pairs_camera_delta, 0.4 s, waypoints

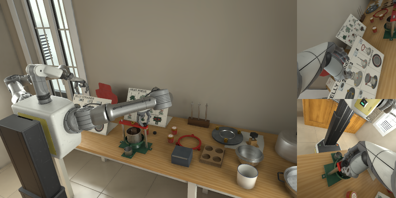R -27 174 1461, 7 90 42, -95 20 -25, 20, tips 16 32 133, 27 68 135, 7 68 135, -11 46 60. L -557 -59 1741, 6 90 42, -91 23 -35, 42, tips 14 -22 134, 25 -80 135, 7 -80 135, -11 -43 71. Base. Camera 995, -6 -90 -43

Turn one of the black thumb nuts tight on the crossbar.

R: position x=+0 y=-1 z=-2 rotation rx=+2.3 ry=+29.7 rz=+14.9 grip=-16 thumb thumb_x=+5 thumb_y=+40 thumb_z=-19 index index_x=-4 index_y=-19 index_z=-7 middle middle_x=-1 middle_y=-19 middle_z=-9 ring ring_x=+0 ring_y=-1 ring_z=+1 | L: position x=+0 y=+0 z=-2 rotation rx=+0.1 ry=+0.0 rz=+0.0 grip=-1 thumb thumb_x=+0 thumb_y=+1 thumb_z=+0 middle middle_x=+0 middle_y=+0 middle_z=+0 ring ring_x=+0 ring_y=-1 ring_z=+0 | base forward=+0 left=+0 turn_left=+0.0
